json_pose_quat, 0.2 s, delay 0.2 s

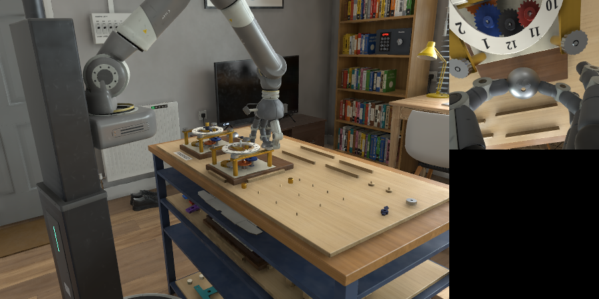R 558 -173 82, -4 2 -100, 44 90 1, 44, tips 0 -36 158, 30 94 177, 0 31 160, -30 95 176. Base. Camera -375 -1000 461, 63 72 -30, 74 -67 -5
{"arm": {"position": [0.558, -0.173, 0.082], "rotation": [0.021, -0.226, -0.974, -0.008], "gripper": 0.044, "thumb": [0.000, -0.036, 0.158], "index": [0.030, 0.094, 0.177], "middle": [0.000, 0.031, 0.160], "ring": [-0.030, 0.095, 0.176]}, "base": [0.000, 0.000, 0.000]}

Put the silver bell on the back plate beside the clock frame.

{"arm": {"position": [0.558, -0.173, 0.072], "rotation": [0.020, -0.226, -0.974, -0.008], "gripper": 0.029, "thumb": [0.000, -0.032, 0.157], "index": [0.030, 0.094, 0.176], "middle": [0.000, 0.025, 0.158], "ring": [-0.030, 0.094, 0.176]}}
